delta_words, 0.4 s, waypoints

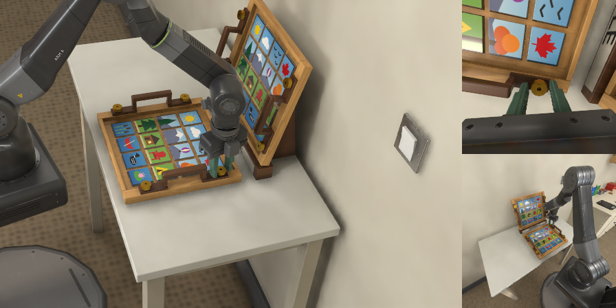R 66 1147 1209, 0 100 0, 81 0 58, 33. Base. Camera 2019, 5 67 74, 100 -8 0

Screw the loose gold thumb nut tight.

R right 0 ccw 16 close 20 B500500500
